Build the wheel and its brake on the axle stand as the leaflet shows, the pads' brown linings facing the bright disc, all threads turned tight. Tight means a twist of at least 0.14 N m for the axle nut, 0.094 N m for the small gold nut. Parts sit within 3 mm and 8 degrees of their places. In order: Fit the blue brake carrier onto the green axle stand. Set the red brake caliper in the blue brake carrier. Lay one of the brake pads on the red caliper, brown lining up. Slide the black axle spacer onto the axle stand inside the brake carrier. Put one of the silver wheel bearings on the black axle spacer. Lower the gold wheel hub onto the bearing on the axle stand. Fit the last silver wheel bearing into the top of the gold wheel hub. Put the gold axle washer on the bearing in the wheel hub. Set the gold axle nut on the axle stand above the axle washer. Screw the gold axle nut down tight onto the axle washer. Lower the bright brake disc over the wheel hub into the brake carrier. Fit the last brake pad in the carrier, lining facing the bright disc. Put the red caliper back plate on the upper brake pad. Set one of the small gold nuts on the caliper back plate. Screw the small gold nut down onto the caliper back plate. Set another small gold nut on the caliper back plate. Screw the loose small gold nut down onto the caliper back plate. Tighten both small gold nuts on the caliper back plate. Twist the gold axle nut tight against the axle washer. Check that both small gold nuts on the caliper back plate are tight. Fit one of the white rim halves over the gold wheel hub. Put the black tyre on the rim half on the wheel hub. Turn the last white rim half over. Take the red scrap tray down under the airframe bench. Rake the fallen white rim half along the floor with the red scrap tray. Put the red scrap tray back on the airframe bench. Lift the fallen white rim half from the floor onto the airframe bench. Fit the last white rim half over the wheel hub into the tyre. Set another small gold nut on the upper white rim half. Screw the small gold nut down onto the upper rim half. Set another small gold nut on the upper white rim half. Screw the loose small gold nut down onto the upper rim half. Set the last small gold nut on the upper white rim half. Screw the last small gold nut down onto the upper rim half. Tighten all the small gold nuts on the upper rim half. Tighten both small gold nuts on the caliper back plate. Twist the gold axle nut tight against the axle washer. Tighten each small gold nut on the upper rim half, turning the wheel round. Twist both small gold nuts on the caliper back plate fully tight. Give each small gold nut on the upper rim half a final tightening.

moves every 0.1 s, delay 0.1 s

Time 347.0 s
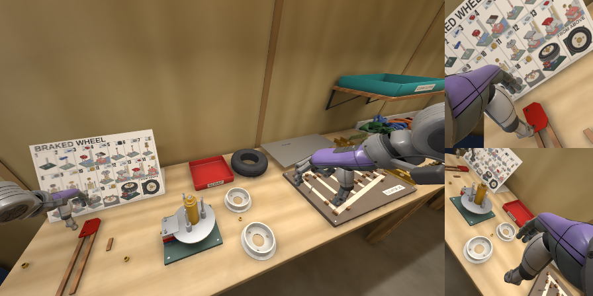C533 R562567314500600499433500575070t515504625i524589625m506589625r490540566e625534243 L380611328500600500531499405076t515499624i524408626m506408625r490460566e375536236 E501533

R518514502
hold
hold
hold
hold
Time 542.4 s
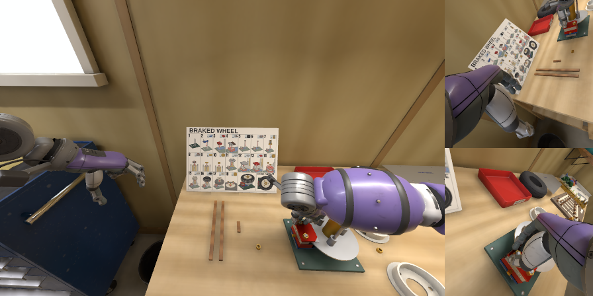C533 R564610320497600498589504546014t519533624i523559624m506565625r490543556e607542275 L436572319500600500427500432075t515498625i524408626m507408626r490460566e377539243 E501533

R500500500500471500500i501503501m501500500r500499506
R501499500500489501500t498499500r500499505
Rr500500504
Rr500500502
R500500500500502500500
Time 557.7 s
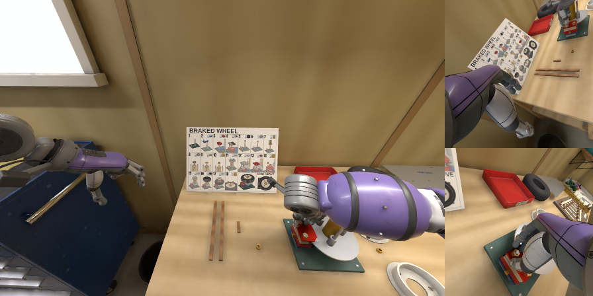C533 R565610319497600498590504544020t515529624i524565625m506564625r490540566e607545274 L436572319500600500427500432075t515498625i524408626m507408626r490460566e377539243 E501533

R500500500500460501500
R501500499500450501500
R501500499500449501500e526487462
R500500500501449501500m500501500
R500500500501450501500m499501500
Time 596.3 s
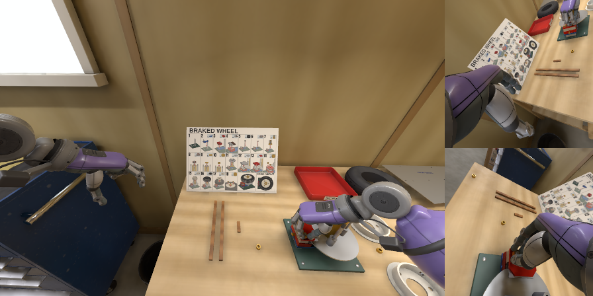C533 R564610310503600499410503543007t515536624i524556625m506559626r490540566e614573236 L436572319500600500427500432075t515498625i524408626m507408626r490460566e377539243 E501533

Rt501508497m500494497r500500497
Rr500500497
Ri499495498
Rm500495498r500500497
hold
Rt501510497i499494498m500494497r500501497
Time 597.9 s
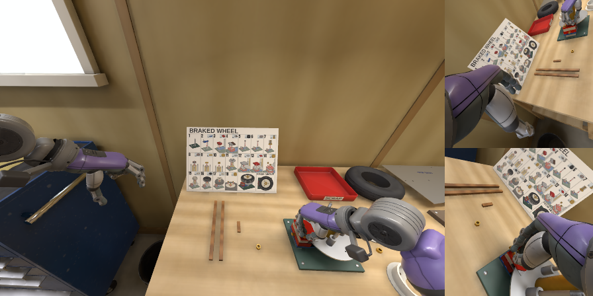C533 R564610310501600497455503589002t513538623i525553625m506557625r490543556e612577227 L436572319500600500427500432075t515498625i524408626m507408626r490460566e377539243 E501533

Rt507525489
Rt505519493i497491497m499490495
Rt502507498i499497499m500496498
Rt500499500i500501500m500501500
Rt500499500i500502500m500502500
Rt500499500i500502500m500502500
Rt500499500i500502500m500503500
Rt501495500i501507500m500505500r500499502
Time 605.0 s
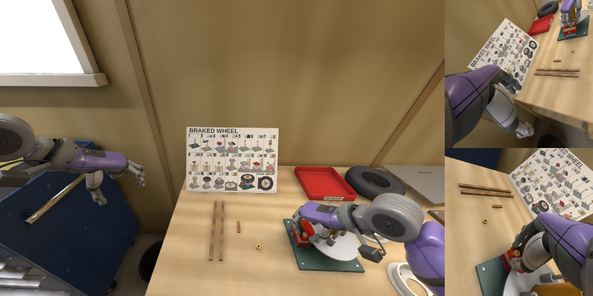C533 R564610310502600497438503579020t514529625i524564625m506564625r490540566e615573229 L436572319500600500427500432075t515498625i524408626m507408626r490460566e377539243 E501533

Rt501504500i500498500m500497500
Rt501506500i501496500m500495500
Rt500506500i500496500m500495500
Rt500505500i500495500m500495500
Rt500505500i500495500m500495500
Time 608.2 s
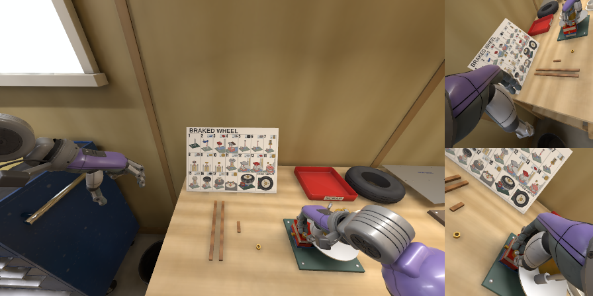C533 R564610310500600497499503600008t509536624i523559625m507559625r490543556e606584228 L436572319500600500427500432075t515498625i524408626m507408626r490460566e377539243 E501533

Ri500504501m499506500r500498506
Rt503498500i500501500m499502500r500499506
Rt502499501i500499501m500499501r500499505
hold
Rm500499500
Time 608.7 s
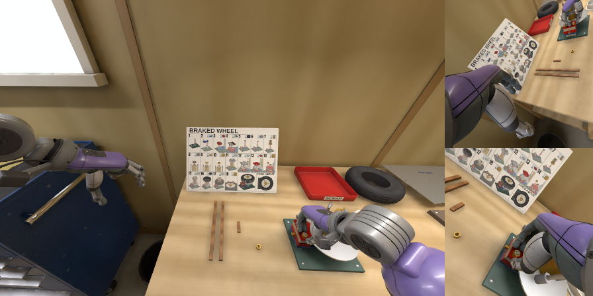C533 R564610309500600497499503600020t514530624i523564625m507565625r490540564e606584228 L436572319500600500427500432075t515498625i524408626m507408626r490460566e377539243 E501533

Rr500500501
Rt501500500
R500501500500497500500
R500501500499478500500i500501499e513486497
R500501500499458500500i501501499
R501501500500447500500
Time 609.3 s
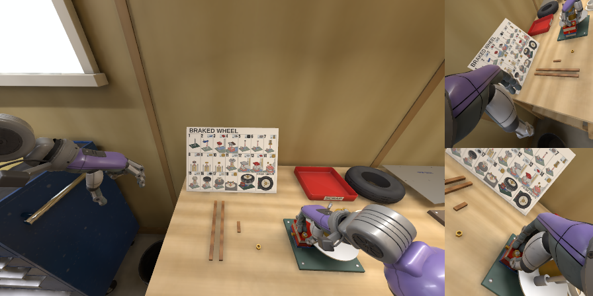C533 R564610310501600496488504599019t515529625i523563625m507564625r490540566e608582228 L436572319500600500427500432075t515498625i524408626m507408626r490460566e377539243 E501533

R501500500500449501500e519472511
R501500501500467501500
hold
R500500500500498501500i499500501
hold
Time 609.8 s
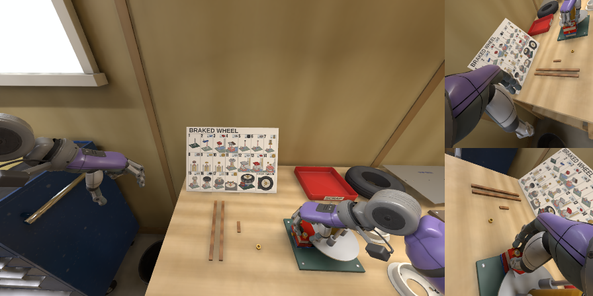C533 R564610309503600497429504570019t515529625i524564625m507563625r490540566e616571231 L436572318500600500427500432075t515498625i524408626m507408626r490460566e377538243 E501533

Rm499501501
hold
R499500501500502500500
R499499502500504500500
hold
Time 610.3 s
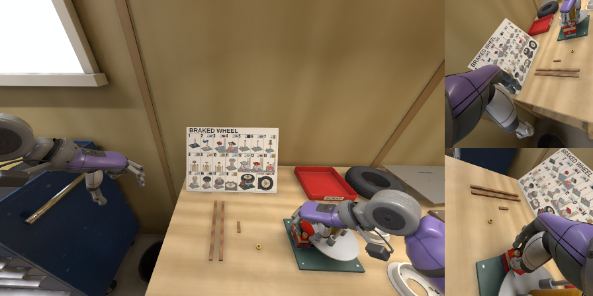C533 R564610310502600497430503571019t515529625i523564626m506564625r490540566e616571231 L436572318500600500427500432075t515498625i524408626m507408626r490460566e377538243 E501533

R500500501m501501500
Rm501500500
hold
Rt500503500i500496500m500497500
Rt500506500i500494500m500494500
Ri500494500m500494500
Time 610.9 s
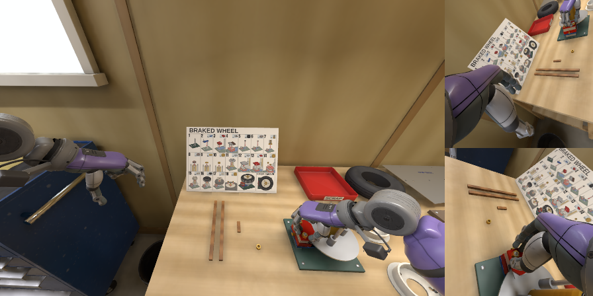C533 R564610310502600497431503573018t515530625i523563626m506564626r490540566e615572231 L436572318500600500427500432075t515498625i524408626m507408626r490460566e377538243 E501533

Rt500505500i500494500m500494500
Rt500500499i500494500m500494500
Ri500499499m500494499
Rt500506498i500496498m500498498
Rt501512497i499495498m500497498r500500498
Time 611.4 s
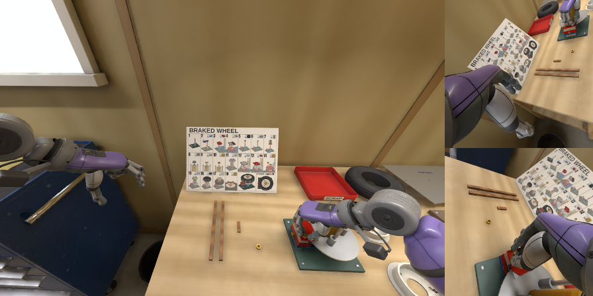C533 R564610310502600497431503573008t515532625i524556626m507555626r490540566e615572231 L436572318500600500427500432075t515498625i524408626m507408626r490460566e377538243 E501533

Rt501514497i499494499m499497498r500500497
Ri498494498m499496498r500500497
Rr500500497
Rt501513496i498493497m500496498r500500497
Rt501514495r500500497
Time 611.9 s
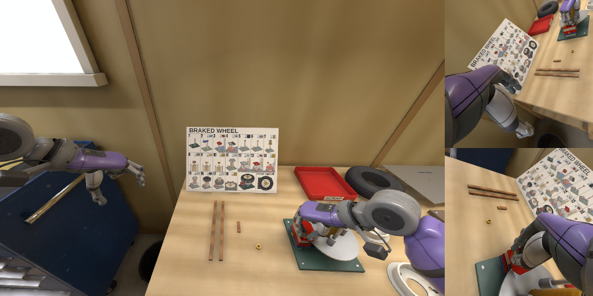C533 R564610310502600497431503573005t515535625i524556626m506554625r490540562e615572231 L436572318500600500427500432075t515498625i524408626m507408626r490460566e377538243 E501533

R500500500500501500500t501518493i498491496m500494497r500500497
R500500500500506500500t503527489i497486494m500490495r500501497
R500500500500512500500t503528488i497485494
R499500500500522500500t502525490i497487495r500501498
R499500500500532500500t503527488i496486494m498489494r500501499
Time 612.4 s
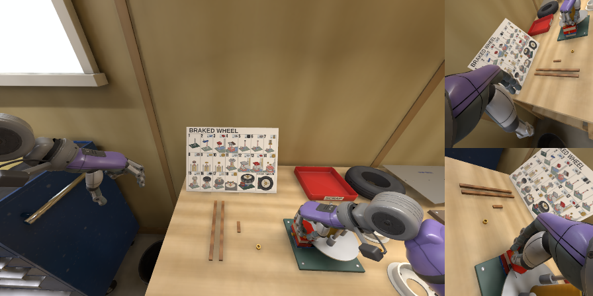C533 R564610310502600497441503580004t515536624i525555625m507555625r490541558e615572230 L436572318500600500427500432075t515498625i524408626m507408626r490460566e377538243 E501533

R499500499500538500500t504528487m498488493r500501499
R499500500500538500500e479527499
R500500501500526500500
Rt510525489m500485491r499501499
Rt508519492m500488494
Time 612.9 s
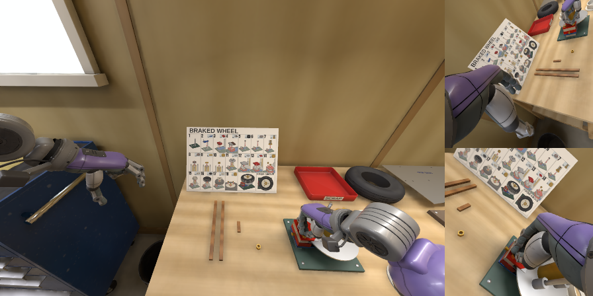C533 R564609310500600498491502600000t510543621i523551624m506555625r490542556e609582228 L436572319500600500427500432075t515498625i524408626m507408626r490460566e377539243 E501533

Rt507521491
hold
Rt506514495i499496498m498492496r501499502
Rt505499500i501505500m499501498r501497506
Rt505488502i501512501m500508500r500499507
Rt505486503i501513502m500509501r500499508
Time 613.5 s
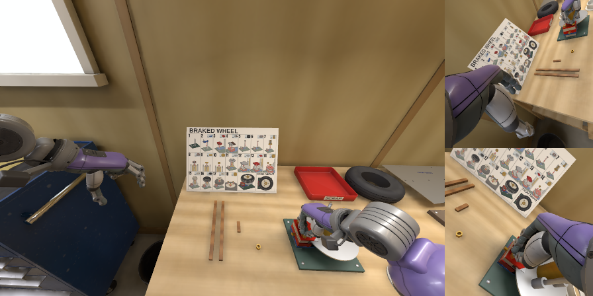C533 R564609310500600498491502600000t510543622i522552624m508555625r490542558e608582228 L436572319500600500427500432075t515498625i524408626m507408626r490460566e377539243 E501533

Rt505486503i501512502m499507501
Rt503492501i501504500r500499503
Rt500499500i501500500
Rt499502500i500498500
hold
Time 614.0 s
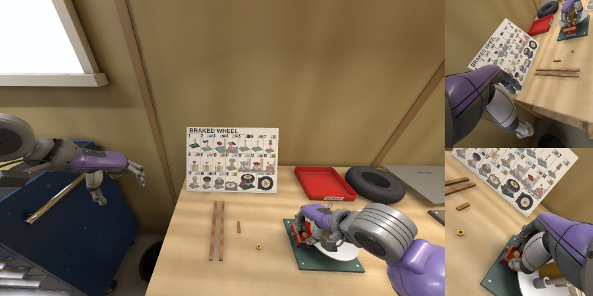C533 R564610310500600497491503600022t516527625i524565625m506564625r490540566e608582228 L436572319500600500427500432075t515498625i524408626m507408626r490460566e377539243 E501533

hold
hold
R500491500t500498499i500503500m500503500
R501480501t500495499i500506500m500505500
R502468506500498500500t500495500i500505500
R503461513500495500500
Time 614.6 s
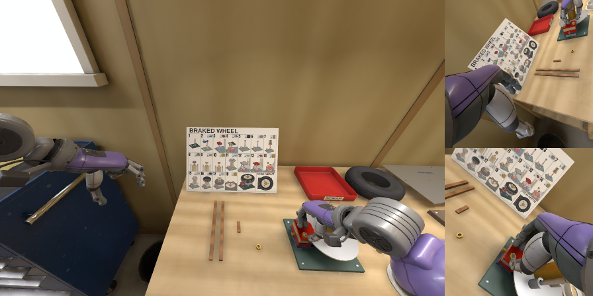C533 R564605310500600497491503600027t515526624i524568625m506568625r490540566e609581230 L436572319500600500427500432075t515498625i524408626m507408626r490460566e377539243 E501533

R505458522500492500500
R507457528500490500500
R511460526500487501500
R514464521501484501500
R518472512501482501500
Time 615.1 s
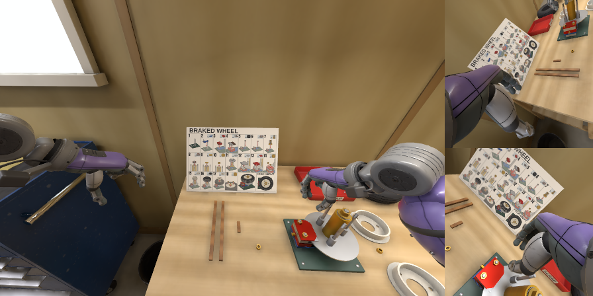C533 R568583322500600497473503596030t515524625i524569625m506569625r490540566e611573246 L436572319500600500427500432075t515498625i524408626m507408626r490460566e377539243 E501533

R520481502501482500500
R522490492501482500500
R523496487501482501500e509495483
R524500484501482501500
R523503483501482500500
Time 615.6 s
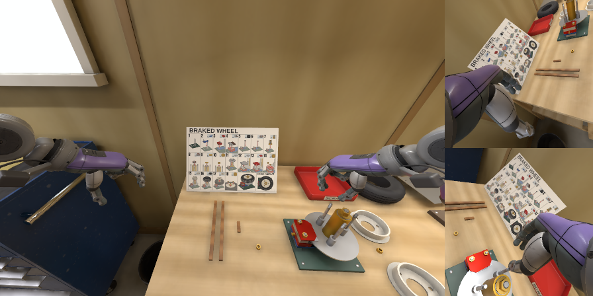C533 R579576320500600499443501582030t515524625i524569625m506569625r490540566e616566244 L436572319500600500427500432075t515498625i524408626m507408626r490460566e377538243 E501533

R521508484501483500500
R518514486500485500500
R512519492500491500500
R505520498
R501514500499499499500
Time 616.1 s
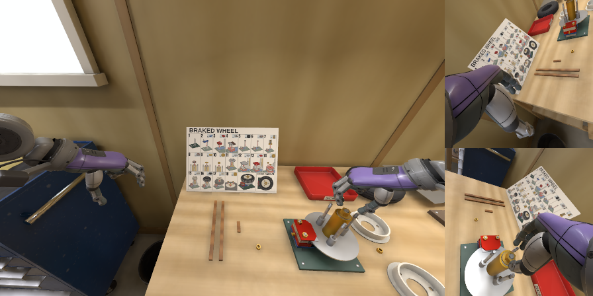C533 R588582313499600500425499566030t515524625i524569625m506569625r490540566e618567235 L436572318500600500427500432075t515498625i524408626m507408626r490460566e377538243 E501533

hold
hold
hold
R499501500500507500500
R499502500500513500500
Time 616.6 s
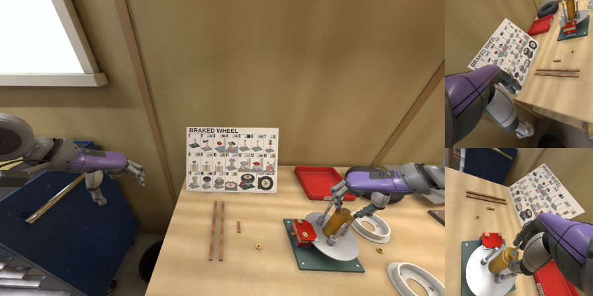C533 R588585314500600500425500566030t515524625i524569625m506569625r490540566e617568235 L436572318500600500427500432075t515498625i524408626m507408626r490460566e377538243 E501533

R499503500500516500500
R500503500501515500500
R500505500500511500500
R500506500500507500500
R500505500
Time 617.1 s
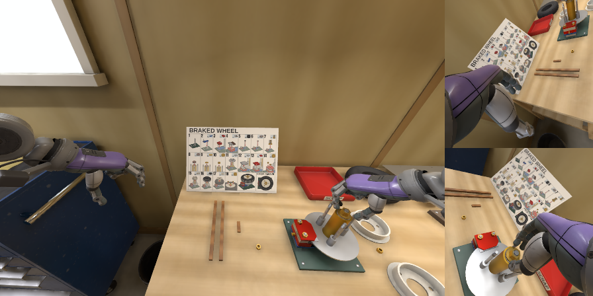C533 R588586314500600500443500582030t515524625i524569625m506569625r490540566e616570231 L436572318500600500427500432075t515498625i524408626m507408626r490460566e377539243 E501533

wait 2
Rt500504500i500497500m500498500
Rt500506500i500495500m500496500
Rt500506500i500495500m500496500
Rt500505500i500495500m500496500
Rt500504500i500495500m500496500
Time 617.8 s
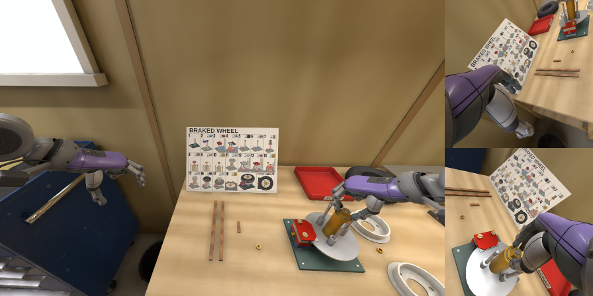C533 R588587314500600500444500583021t515529625i524565625m506565625r490540566e616571230 L436572318500600500427500432075t515498625i524408626m507408626r490460566e377538243 E501533

Rt500505500i500499500m500496500
Rt500500499m500495501
R500500500t500502499i499497499m500499500
Rt500507498i499494499m500498499r500500499
Rt501513497i499492498m500496497r500500497
Rt501511497i499494498
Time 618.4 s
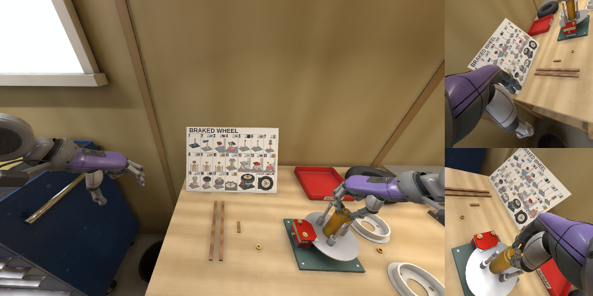C533 R588587314500600500444500583015t515532624i524562626m506561625r490540566e616571230 L436572318500600500427500432075t515498625i524408626m507408626r490460566e377538243 E501533

Ri499494498r500500497
Rr500500497
hold
Rr500500497
R500500500500501500500t501512497i499493498m499495498
R499500500500506500500t502518494i498489497m499492497r500501497
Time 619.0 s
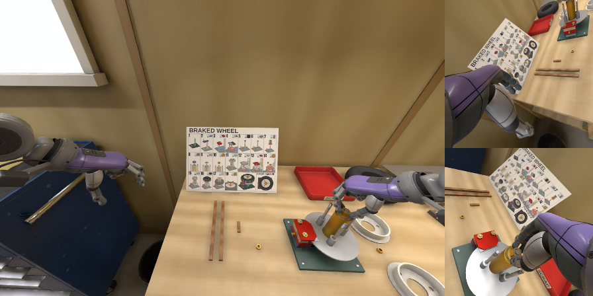C533 R588587314500600500444500583014t515533624i524562626m507561625r490540560e616571230 L436572318500600500427500432075t515498625i524408626m507408626r490460566e377538243 E501533

R498500500500512500500t502520493i498488496m499492496
R498500500500522500500t502521492i498488496m500492497r500501498
R498500500500531500500t504524490i497487495m500492496r500501499e494510495
R498500500500538500500t506527489i497486495m500491496r500501499
R498500501500538500500t508528488i497485494m500489495r500501499
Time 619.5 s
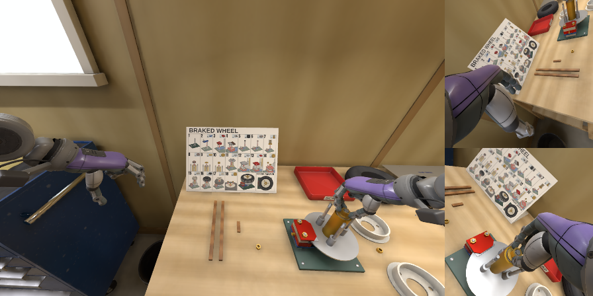C533 R588588313500600500471500596011t512534624i524561625m506559624r490542557e615573228 L436572319500600500427500432075t515498625i524408626m507408626r490460566e377539243 E501533

R499499501501525500500r500501499
R499499501501511500500t512528488i497487495
Rt514528488
hold
Rt511522492i498491497m499491496
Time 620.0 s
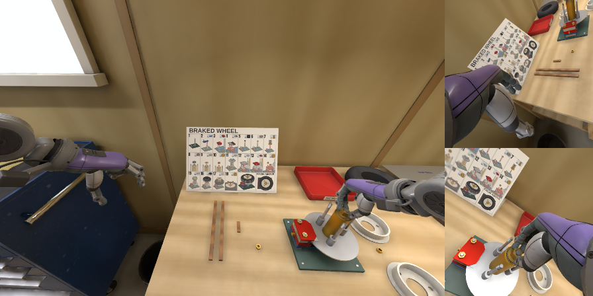C533 R587588314500600500508500600009t508535623i524558625m507559624r490543556e613575229 L436572319500600500427500432075t515498625i524408626m507408626r490460566e377539243 E501533

Rt504507498i499497499m500497499
Rt500499500i500501500m500501500
Rt500499500i500501500m500501500
R499500500t501499500i500502500m500502500
Rt501499500i500503500m500502500
Rt503494500i500506500m500506500r500499502
Rt506491500i500507500m500508500r500499505
Rt506493501i500506501m500506501r500497506
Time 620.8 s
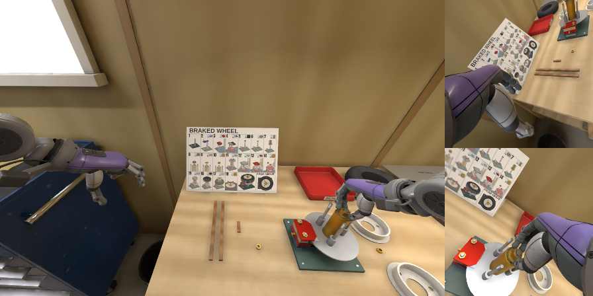C533 R587588314500600500508500600018t508530623i524563625m507563625r490543556e613575229 L436572319500600500427500432075t515498625i524408626m507408626r490460566e377539243 E501533

Rt504497501r500498506
Ri499502500r500499505
Rt501501500m499500500
Rr500500502
Rt501500500
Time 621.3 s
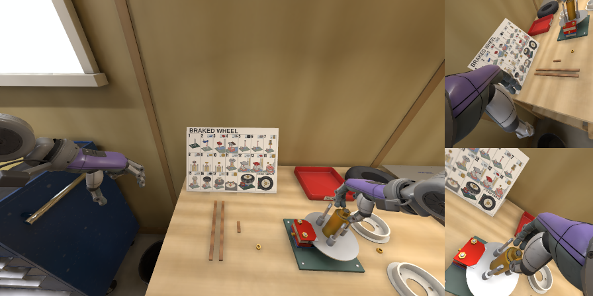C533 R587588314500600500508500600030t514524624i524569625m506570625r490540565e613575229 L436572319500600500427500432075t515498625i524408626m507408626r490460566e377539243 E501533

hold
R500500500500497500500
R500500500499481500500
R501501499499464500500e506492495
R501500499500456500500
R501500500500456501500
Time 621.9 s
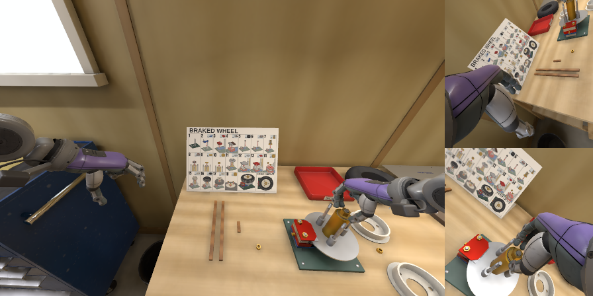C533 R587588313500600499482501598030t515524624i523569625m506569625r490540566e615573228 L436572319500600500427500432075t515498625i524408626m507408626r490460566e377539243 E501533

R501499501501471501500
hold
hold
hold
hold
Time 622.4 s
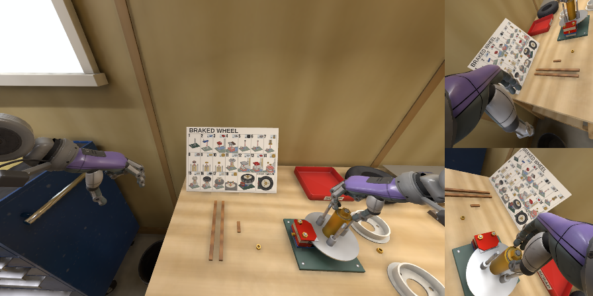C533 R588587313499600500444499583030t515524624i523569625m506569625r490540566e617570229 L436572318500600500427500432075t515498625i524408626m507408626r490460566e377538243 E501533

Rt500503500i500498500m500497500
Rt500505500i500496500m500495500
Rt500505500i500496500m500495500
Rt500505500i500496500m500495500
Rt500504500i500496500m500495500
Rt500504500i500496500m500495500
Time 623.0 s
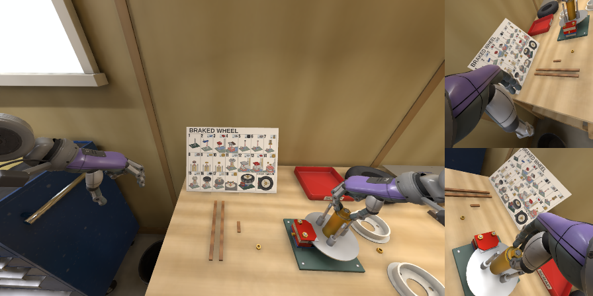C533 R588588313499600500444500583020t515530624i523565625m506564625r490540566e617570229 L436572318500600500427500432075t515498625i524408626m507408626r490460566e377538243 E501533

Rt500499500i500496500m500500499
Rt500499500i500495500
Rt500505499i500499500m500496499
Rt501510497i499497498m500493498r500501498
R500500500t501508498i499498499m500495499r500500497
Rt501508498i499497499m500495498r500500497
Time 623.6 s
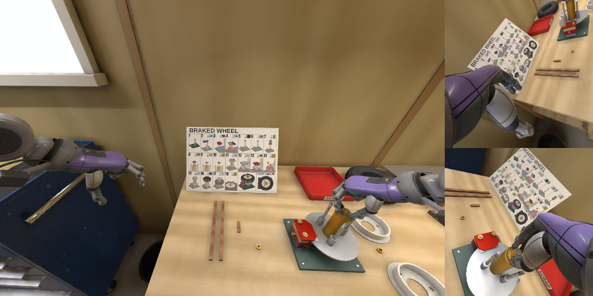C533 R587587313499600500444500583014t515532624i524561625m506561625r490540565e617570229 L436572318500600500427500432075t515498625i524408626m507408626r490460566e377538243 E501533

Rt501509498r500500497
Rt501510497i500496498m500494498r500500497
Rr500500497
Rt501512496i499496498m500493497r500501497
R500500500500505500500t501519494i498493498m500490496
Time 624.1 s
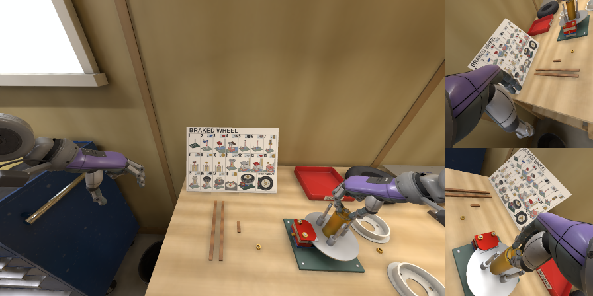C533 R587588313499600500444500583013t515532624i524560624m506561625r490540560e617570229 L436572318500600500427500432075t515498625i524408626m507408626r490460566e377538243 E501533

R500500500500512500500t502520493m499489495r500501498
R500500500499523500500t502520493i499492498r500501498e496506495
R500500500499532499500
R500500501500538499500t504520493r500501499
R500500501500537500500t506519493r500501499
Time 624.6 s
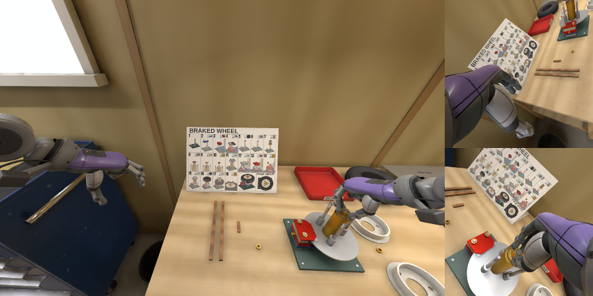C533 R587588314500600499471501596011t512533624i524560625m505560625r490542557e615572228 L436572319500600500427500432075t515498625i524408626m507408626r490460566e377539243 E501533

R499499500500525501500t507521493i498491497
R499499500500510500500t509524491i497489496m500490496
Rt510526489i497488495m500489495
Rt510527488i497487494m500488494
Rt508521492i498490496m500491496
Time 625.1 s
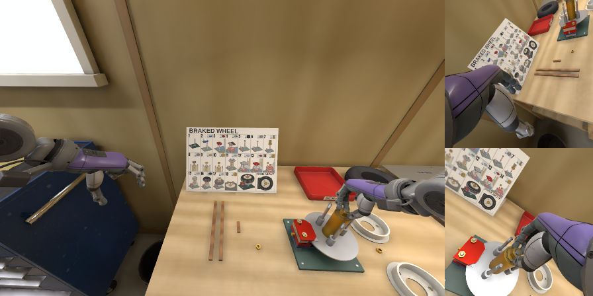C533 R588588314500600500507500600010t510534623i524560625m506558624r490543556e614574229 L436572319500600500427500432075t515498625i524408626m507408626r490460566e377539243 E501533

Rt503507498i499497499m500497498
Rt500499500i500501500m499500500
Rt500499500i500502500m499501500
Rt501498500i500502500m500502500
R499500500t501498500i500503500m500502500
Rt502495500i500506500m500506500r500499502
Rt504492500i500506500m501508500r500499505
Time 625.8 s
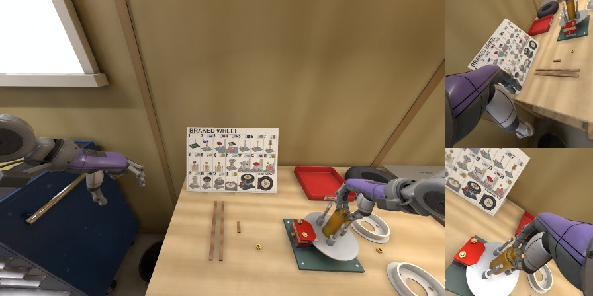C533 R587588314500600500507500600016t510531624i524563625m505561625r490543556e614574229 L436572319500600500427500432075t515498625i524408626m507408626r490460566e377539243 E501533

Rt504494501i500505501r500497506
Rt503497501m501503501r500498506
Rr500499505
hold
Rr500500502
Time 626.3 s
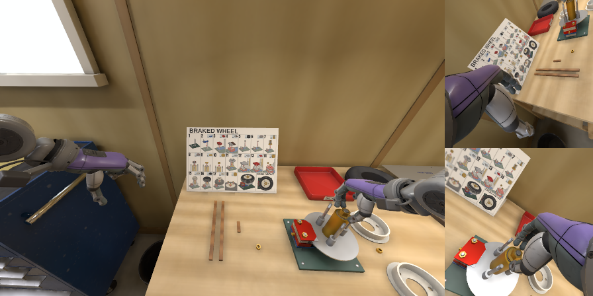C533 R587588314500600500507500600031t514524625i524569626m506569625r490540564e614574229 L436572319500600500427500432075t515498625i524408626m507408626r490460566e377539243 E501533

hold
hold
R500491500t501506500i500494500m500495500
R499482500500499500500t501509498i500496499m500496499
R495476502500495500500t500503500i500498500m500498500
R489477504500491500500t500504499i500497499m500498499e504490517
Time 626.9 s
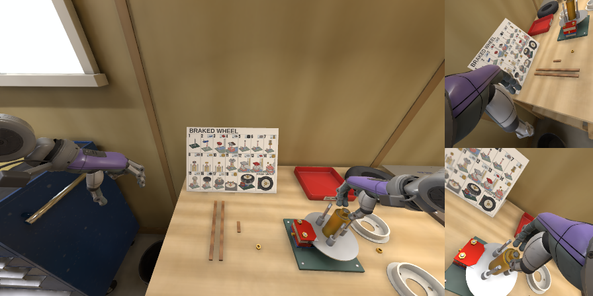C533 R587584314500600500506500600022t515529624i524565625m506565625r490540566e615572231 L436572319500600500427500432075t515498625i524408626m507408626r490460566e377539243 E501533

R484484505499487500500t501512497i499493499m499493498r500501498
R480494506499483500500t500501500i500499500m500499500r500500501
R479500506499481500500t501506498i499497499m500497499r500500499
R478502506499481500500t499493502i500503501m500503501r500500501
R478509506499482500500m500502501
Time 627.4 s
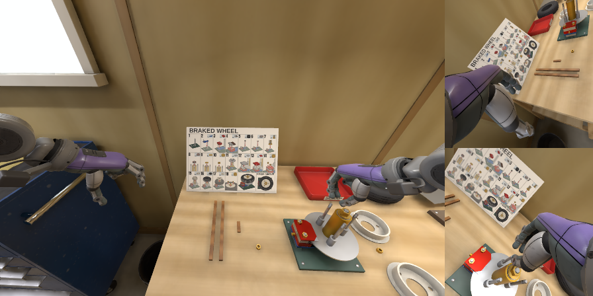C533 R579578316501600498481502598011t515535623i523562625m506562624r490540566e616568239 L436572319500600500427500432075t515498625i524408626m507408626r490460566e377539243 E501533

R479519506500483500500r500500501
R483528505500486500500
R487531503499489500500
R490532503499492501500
R491532503500493501500
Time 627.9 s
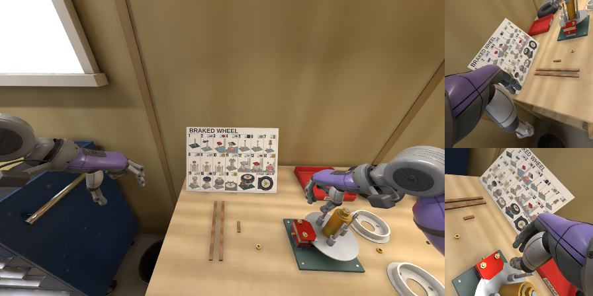C533 R569588319502600497455503589019t515530624i523564626m506564625r490540566e613572242 L436572319500600500427500432075t515498625i524408626m507408626r490460566e377539243 E501533

R492532502500493500500
R493530501500494500500
R495527502500496500500
R496523501500497500500
R498514501
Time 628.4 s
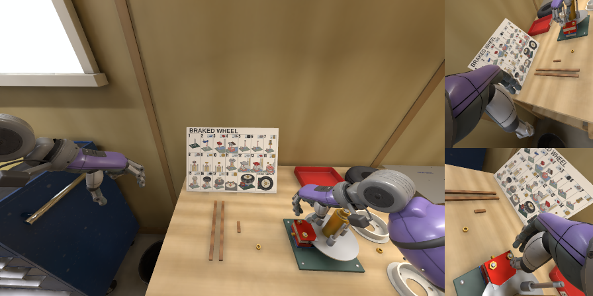C533 R565604320501600497445504584019t515530624i523564626m506564625r490540566e610578239 L436572319500600500427500432075t515498625i524408626m507408626r490460566e377539243 E501533

hold
hold
hold
R501501500500507500500
R501502500500514500500
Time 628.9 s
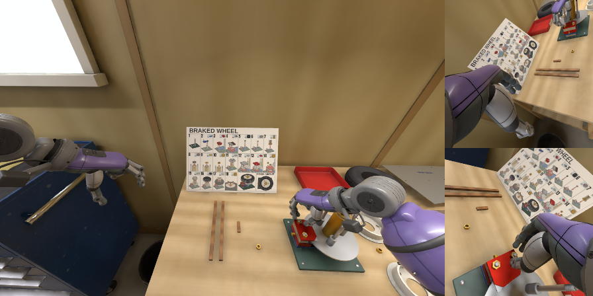C533 R565607320502600497445504583019t515530624i523564626m506564625r490540566e609579238 L436572319500600500427500432075t515498625i524408626m507408626r490460566e377539243 E501533

R500502500500518500500e492511496
R499502500500518500500
R500505500500513500500
R500507500500508499500
R500505500
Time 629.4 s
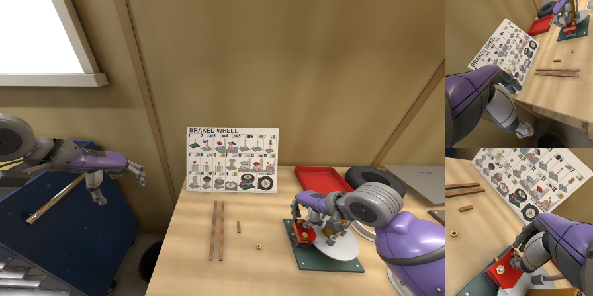C533 R565609320500600496469504595019t515530624i523564626m506564625r490540566e606583237 L436572319500600500427500432075t515498625i524408626m507408626r490460566e377539243 E501533

R500502500500501500500
hold
hold
Rt500504500i500497500m500497500
Rt500506500i500495500m500495500
Rt500506500i500494500m500495500
